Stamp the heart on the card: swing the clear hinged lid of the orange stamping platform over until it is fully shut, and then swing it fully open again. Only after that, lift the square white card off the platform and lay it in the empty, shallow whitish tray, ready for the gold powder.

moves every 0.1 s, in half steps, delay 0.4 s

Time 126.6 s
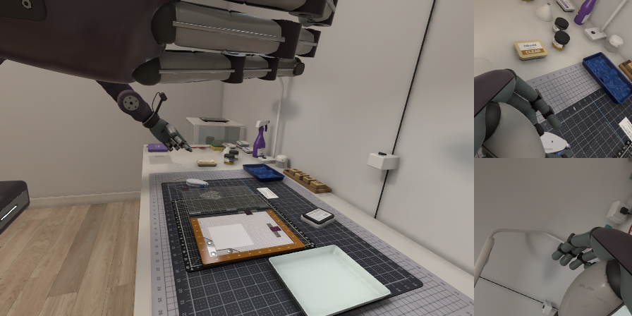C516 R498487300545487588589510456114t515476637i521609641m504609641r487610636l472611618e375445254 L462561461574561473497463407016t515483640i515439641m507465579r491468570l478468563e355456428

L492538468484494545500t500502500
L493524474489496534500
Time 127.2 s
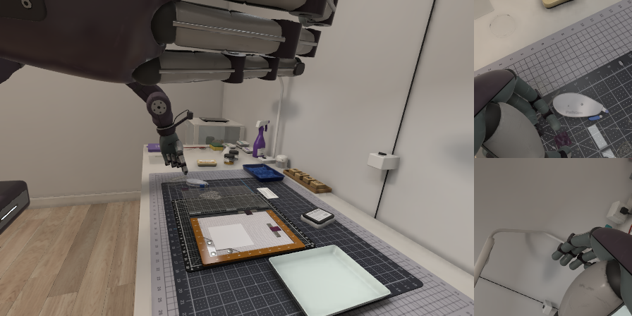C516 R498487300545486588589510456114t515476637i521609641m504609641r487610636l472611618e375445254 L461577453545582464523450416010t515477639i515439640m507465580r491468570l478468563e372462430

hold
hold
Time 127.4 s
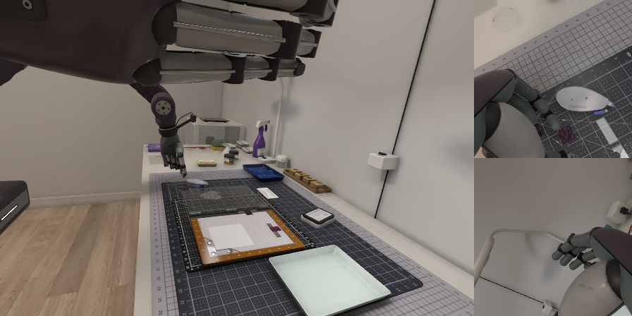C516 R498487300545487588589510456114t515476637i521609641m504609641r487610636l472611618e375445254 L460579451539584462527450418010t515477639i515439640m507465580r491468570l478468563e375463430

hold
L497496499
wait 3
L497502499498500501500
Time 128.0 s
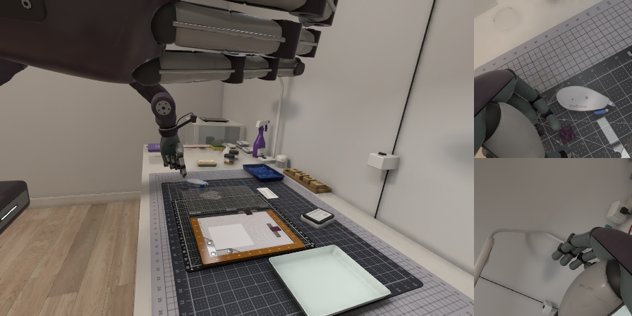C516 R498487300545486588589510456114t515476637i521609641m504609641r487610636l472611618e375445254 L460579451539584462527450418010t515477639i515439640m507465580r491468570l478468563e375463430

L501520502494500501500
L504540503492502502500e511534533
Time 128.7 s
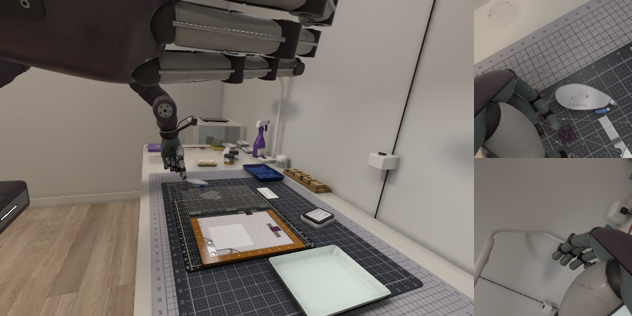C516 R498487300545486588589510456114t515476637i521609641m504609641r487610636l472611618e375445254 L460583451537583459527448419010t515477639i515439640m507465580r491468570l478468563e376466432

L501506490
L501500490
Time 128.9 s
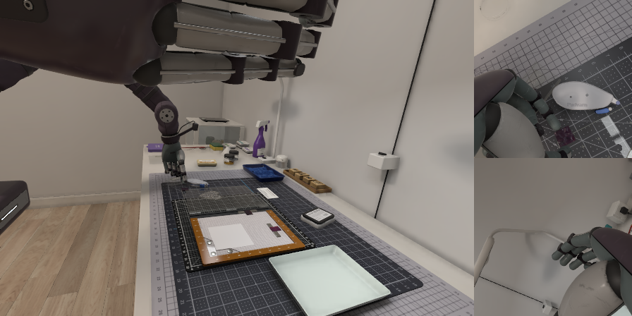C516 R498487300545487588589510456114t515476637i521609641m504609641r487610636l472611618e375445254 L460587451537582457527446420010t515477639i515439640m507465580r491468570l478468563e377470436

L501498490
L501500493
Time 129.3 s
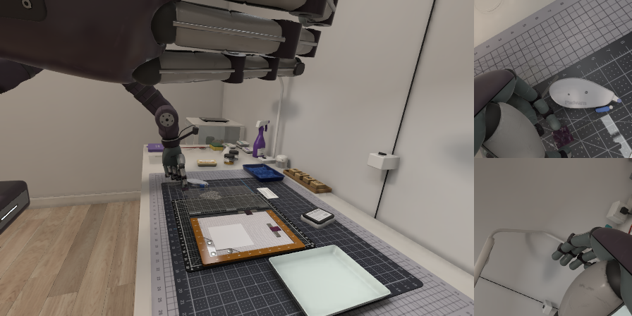C516 R498487300545486588589510456114t515476637i521609641m504609641r487610636l472611618e375445254 L461590450537582456527445421010t515477639i515439640m507465580r491468570l478468563e377472438

hold
hold
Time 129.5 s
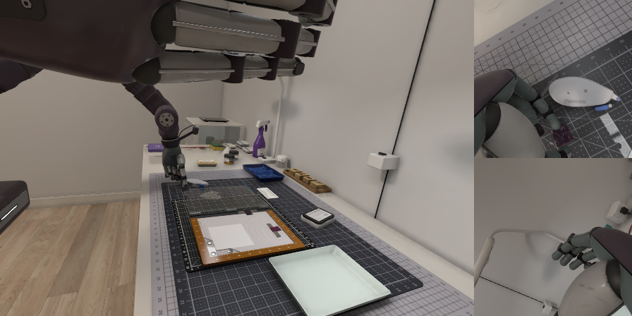C516 R498487300545486588589510456114t515476637i521609641m504609641r487610636l472611618e375445254 L461590450537582456527445421011t515477639i515438640m507465580r491468570l478468563e377472437

L500494496495500498500i500502500
L499488498489500497500
L498478501483500494500e465512531
L496470505479500491500e451516539
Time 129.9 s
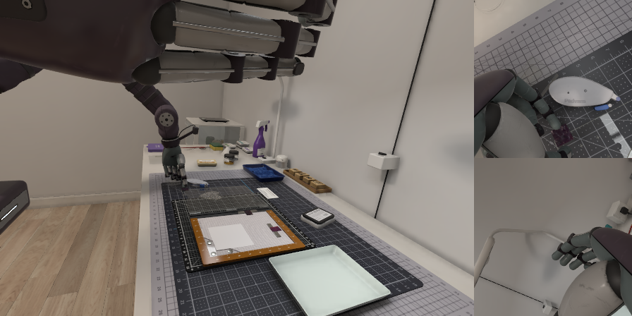C516 R498487300545486588589510456114t515476637i521609641m504609641r487610636l472611618e375445254 L461589450537582457527446421011t515477639i515438641m507465580r491468570l478468563e378472437

L495458507477498488500i501505498e441518542
L496450505474496487500e439516538
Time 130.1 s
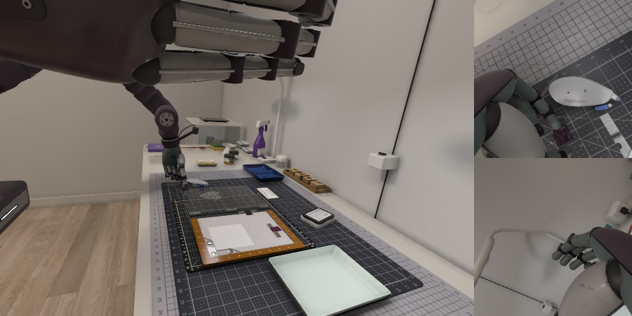C516 R498487300545486588589510456114t515476637i521609641m504609641r487610636l472611618e375445254 L461589450537582456527445421011t515477639i515437641m507465580r491468570l478468563e377472437

L496440502472496486500i501506498e433518539
L498428496468494483500e426522541
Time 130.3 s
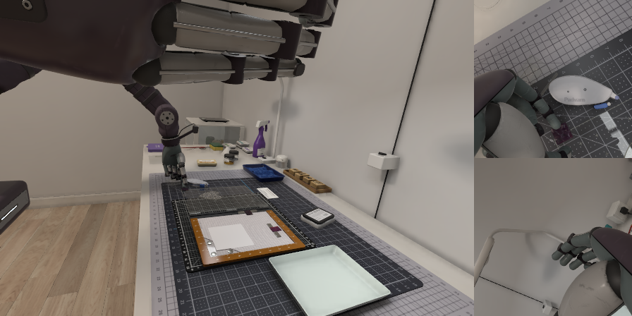C516 R498487300545487588589510456114t515476637i521609641m504609641r487610636l472611618e375445254 L461588449538579453527442423012t515477639i515436642m507465580r491468570l478468563e375472439

L500412488465492478500e418524538
L504396475464488476500e414522531
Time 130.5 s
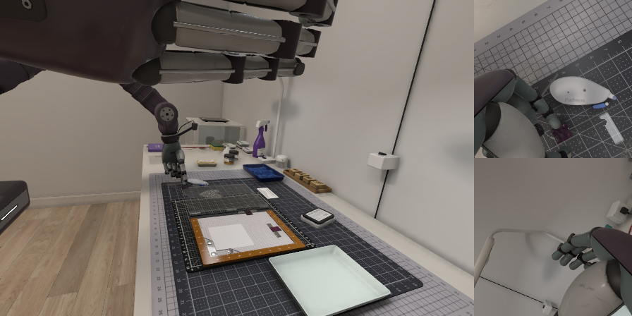C516 R498487300545487588589510456114t515476637i521609641m504609641r487610636l472611618e375445254 L461585450541575448525436427012t515477639i515436642m507465580r491468570l478468563e370474443

L513376449477488479500i500504499e426500511
R499498498 L522364424493488483500e452462479
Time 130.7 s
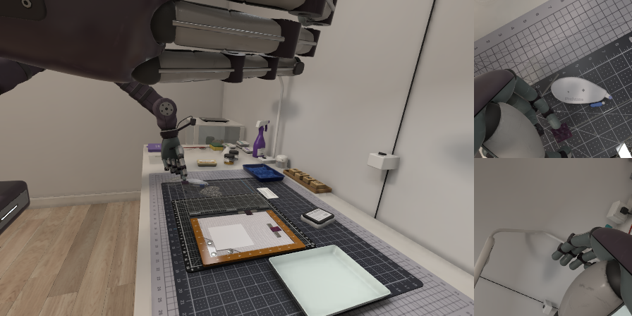C516 R497487300545486588589510456114t515476637i521609641m504609641r487610636l472611618e375445254 L461580450544569443524430433011t515477639i515437641m507465580r491468570l478468563e365475446

L536362391520496491500e490418437
L544376368542504497500
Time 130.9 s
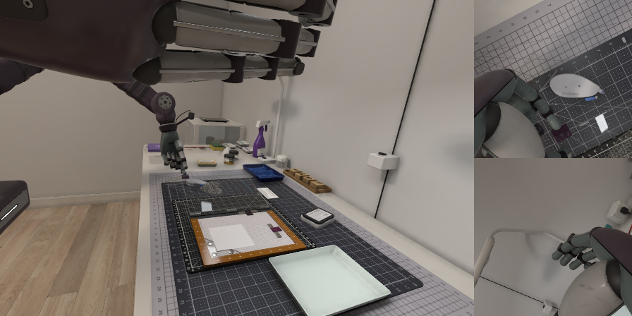C516 R498487300545487588589510456114t515476637i521609641m504609641r487610636l472611618e375445254 L461573449549561438521422441011t515477639i515438641m507465580r491468570l478468563e358477449

L548402355557514500500i500499500
L545432354563518502500
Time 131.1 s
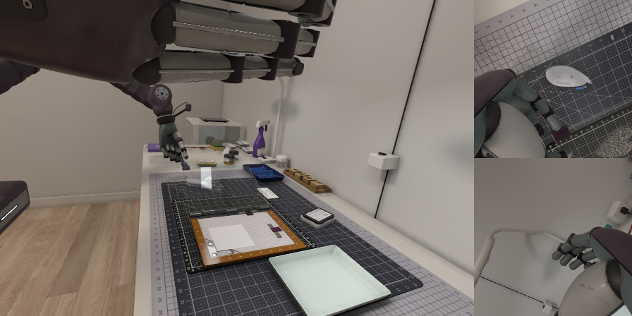C516 R497487300545487588589510456114t515476637i521609641m504609641r487610636l472611618e375445254 L462563446555552435518416449010t515477639i515440640m507465580r491468570l478468563e351478451

L543460362567520502500
R497498499 L542476369569522501500i500499500
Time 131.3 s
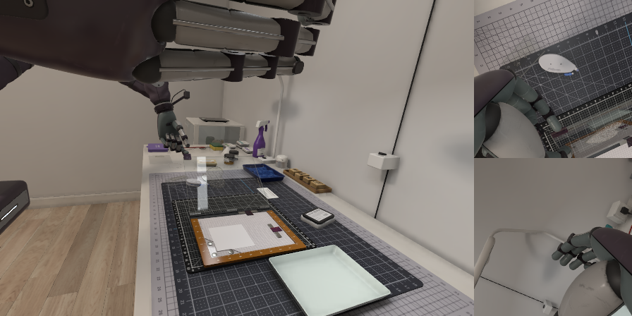C516 R498487300545487588589510456114t515476637i521609641m504609641r487610636l472611618e375445254 L465551439559552438517417447009t515477639i515442640m507465580r491468570l478468563e349472447

L541490372570526498500i500499501
L542498374570528498500i500498501
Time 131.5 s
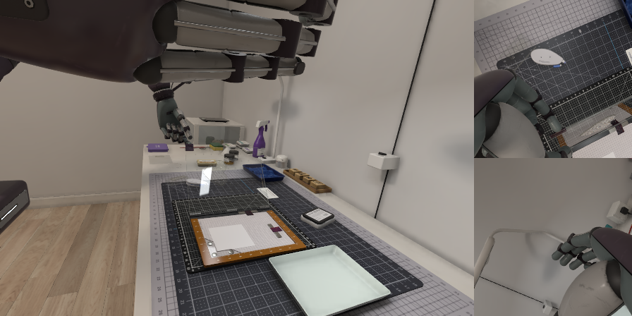C516 R498487300545486588589510456114t515476637i521609641m504609641r487610636l472611618e376445254 L469542427557561445515426434009t515477639i515442640m507465580r491468570l478468563e353463438

L545506375568532499500
L549512377566534500500
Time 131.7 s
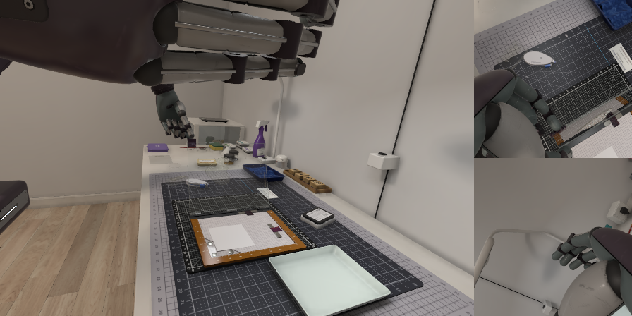C516 R498487300545486588589510456114t515476637i521609641m504609641r487610636l472611618e375445254 L472538415553571454511440421009t515477639i515441640m507465580r491468570l478468563e358458431

L548524380565536503500
L544536382564536504500
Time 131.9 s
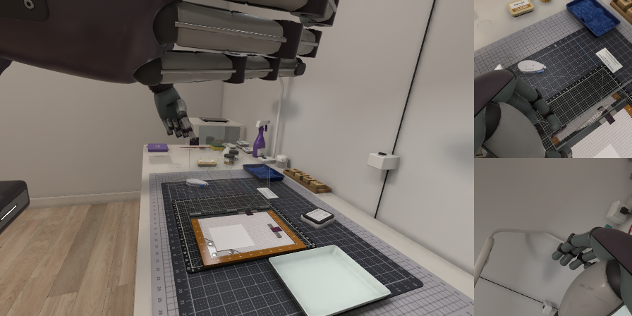C516 R498487300545486588589510456114t515476637i521609641m504609641r487610636l472611618e375445254 L476538405550579465505458410010t515477639i515440640m507465580r491468570l478468563e365456426

L542554381565536505500
L541568384565534503500
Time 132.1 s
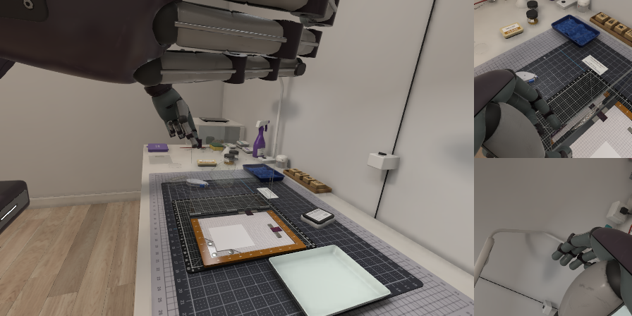C516 R498487300545486588589510456114t515476637i521609641m504609641r487610636l472611618e375445254 L479538395548585477496476403010t515477639i515439641m507465580r491468570l478468563e374457421

L536582391567532502500
L531590398567530502500e601578369
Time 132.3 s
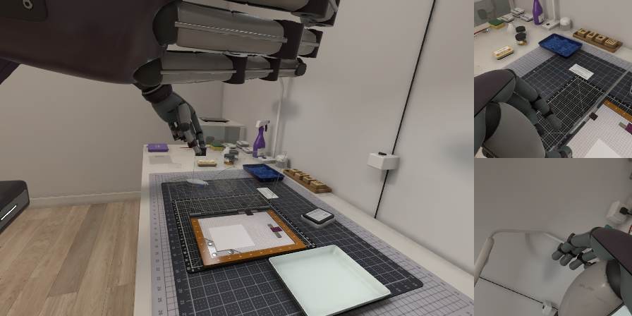C516 R498487300545486588589510456114t515476637i521609641m504609641r487610636l472611618e375445254 L484540386546588489485495401011t515478639i515439641m507465580r491468570l478468563e384459415

L526598410570526502500t500500501
L520604420570520502500
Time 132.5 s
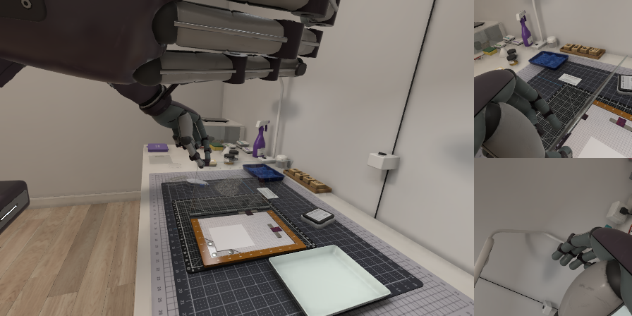C516 R498487300545486588589510456114t515476637i521609641m504609641r487610636l472611618e375445254 L487544376543590500474513404011t515478639i515439641m507465580r491468570l478468563e394462407

L514606435564516499500
L508604448553512493500t500498500
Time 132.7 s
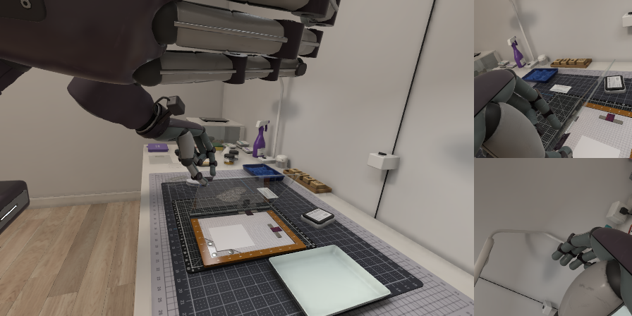C516 R498487300545486588589510456114t515476637i521609641m504609641r487610636l472611618e375445254 L491551367543589514465530411011t515478639i515439641m507465580r491468570l478468563e404467396

L502590467538512490500
L500574479525510491500t499498499
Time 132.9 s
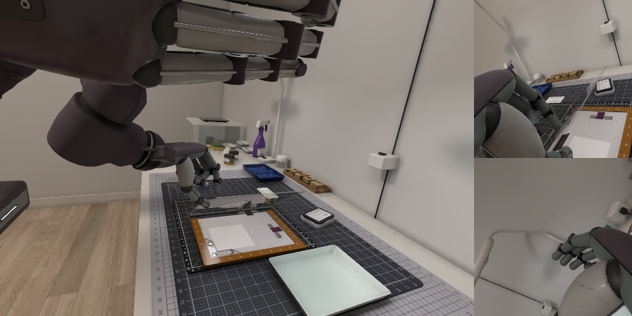C516 R498487300545486588589510456114t515476637i521609641m504609641r487610636l472611618e375445254 L494559360544586528457547423011t515478639i515439641m507465580r491468570l478468563e412474385

L497554490514508492500
L497542495508506493500
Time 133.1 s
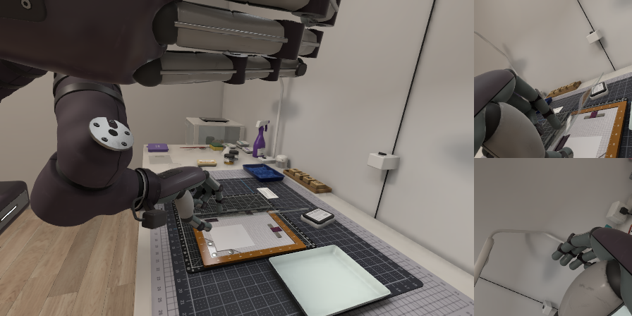C516 R498487300545486588589510456114t515476637i521609641m504609641r487610636l472611618e375446254 L495568354545579542453561436012t515479640i515439641m507465580r491468570l478468563e418483372

L496532497504506495500
L497524499
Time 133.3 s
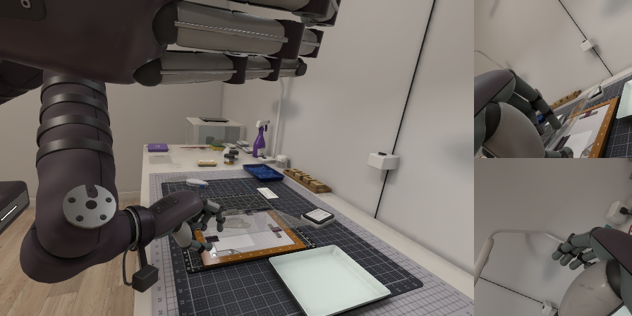C516 R498487300545486588589510456114t515476637i521609641m504609641r487610636l472611618e375446254 L496576351548571551453570446011t515478640i515439641m507465580r491468570l478468563e421491363

L496520500502504499500
L496514500
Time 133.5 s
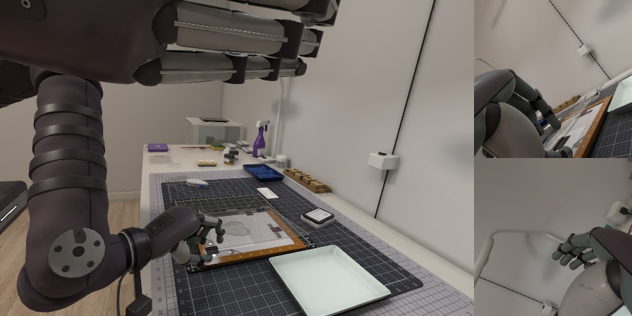C516 R498487300545486588589510456114t515476637i521609641m504609641r487610636l472611618e375445254 L496581350551567553453574451011t515478640i515439641m507465580r491468570l478468563e423496359

L496512500t501499500
L496508500
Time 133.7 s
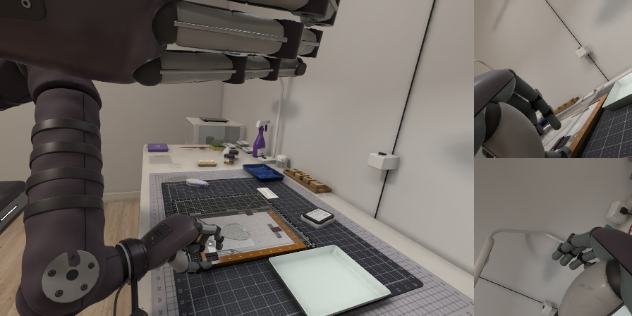C516 R498487300545486588589510456114t515476637i521609641m504609641r487610636l472611618e375445254 L496584349553566553454575453011t514478640i515439641m507465580r491468570l478468563e423498358

L493506499
L492504498t500498500
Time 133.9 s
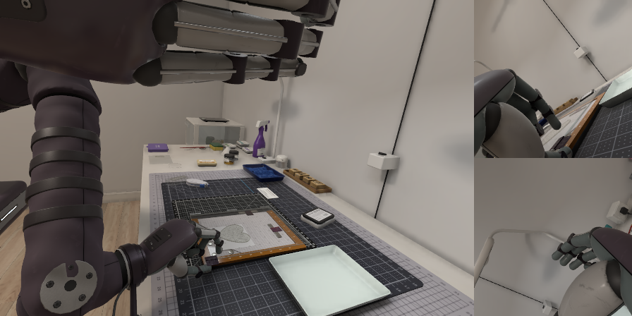C516 R498487300545486588589510456114t515476637i521609641m504609641r487610636l472611618e375445254 L496586349554565553454576454011t514478640i515439641m507465580r491468570l478468563e423500357

L486502496
L481500495
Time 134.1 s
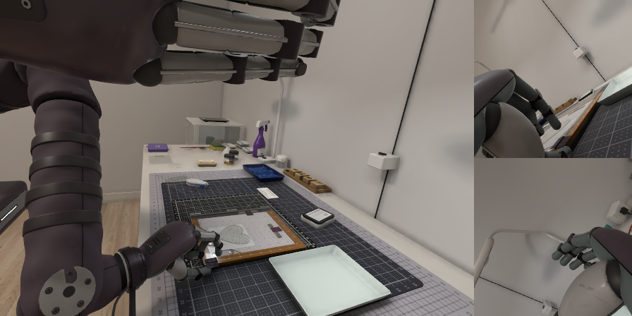C516 R498487300545486588589510456114t515476637i521609641m504609641r487610636l472611618e375445254 L496587349554565553453576455011t514478640i515439641m507465580r491468570l478468563e424501357

L484498495501500497500
Lt500501500
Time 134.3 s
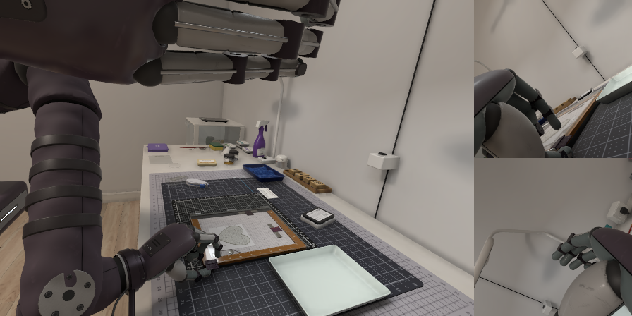C516 R498487300545486588589510456114t515476637i521609641m504609641r487610636l472611618e375445254 L496588349554565553453576455011t515478640i515439641m507465580r491468570l478468563e424501357

Lt500502500
L496498502500500500500
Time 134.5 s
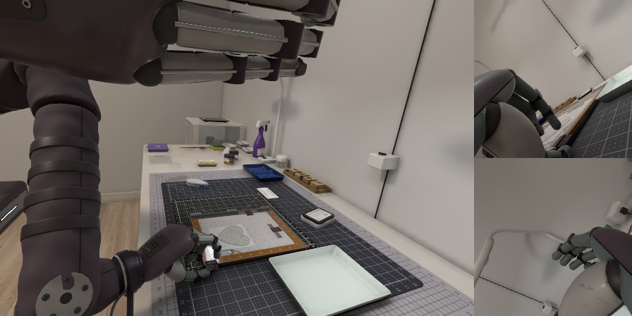C516 R498487300545486588589510456114t515476637i521609641m504609641r487610636l472611618e375445254 L495589349554565553453576455009t515476640i515439641m507465580r491468570l478468563e424501356

hold
hold
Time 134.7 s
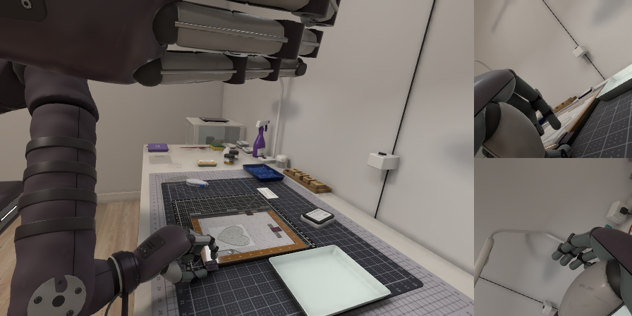C516 R498487300545486588589510456114t515476637i521609641m504609641r487610636l472611618e375445254 L494589348555565553454576455009t515476640i515439641m507465580r491468570l478468563e424501356

hold
hold
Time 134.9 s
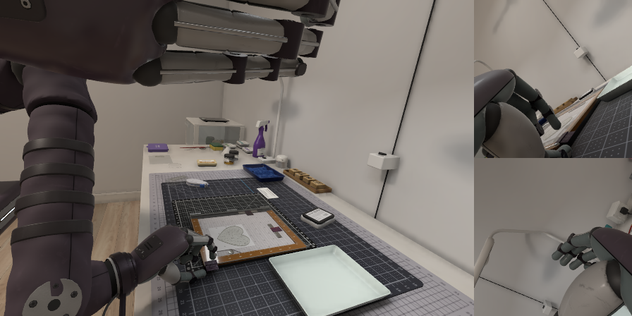C516 R498487300545486588589510456114t515476637i521609641m504609641r487610636l472611618e375445254 L493589348555564553454577455010t515477640i515439641m507465580r491468570l478468563e424501355

L506498503
L513498507t500502500
L516492507
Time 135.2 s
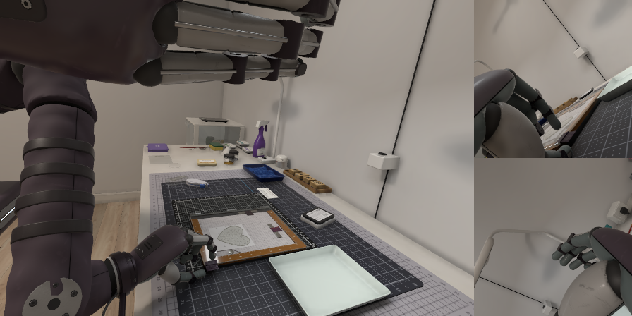C516 R498487300545486588589510456114t515476637i521609641m504609641r487610636l472611618e375445254 L493589348555564553454577455010t515477639i515439641m507465580r491468570l478468563e424501356

L511484508
L508464507
L503440510496498500500t500499500
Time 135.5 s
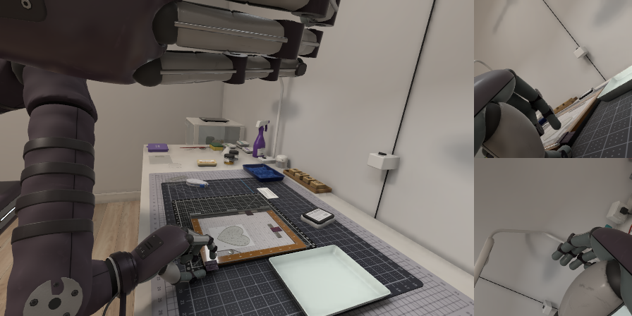C516 R498487300545486588589510456114t515476637i521609641m504609641r487610636l472611618e375445254 L494589348555564553454577455010t515477639i515439641m507465580r491468570l478468563e424501356

L499404519483494502500t500498500
L493376533470490503500t500497500e468394586
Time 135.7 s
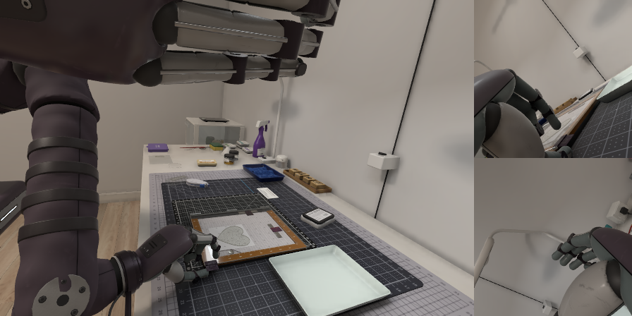C516 R498487300545486588589510456114t515476637i521609641m504609641r487610636l472611618e375445254 L495588349555564553454576455012t515479639i515439641m507465580r491468570l478468563e424501356

L488366552454486500500
L481372565444482499500t501496500
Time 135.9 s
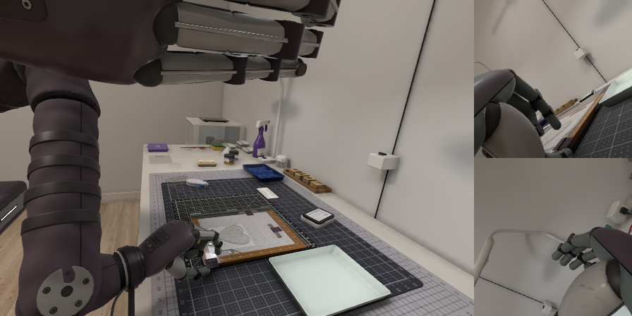C516 R498487300545486588589510456114t515476637i521609641m504609641r487610636l472611618e375446254 L496585350555564553454577455013t515480640i515439641m507465580r491468570l478468563e423500357

L476382580441476496500
L471390589441472496500
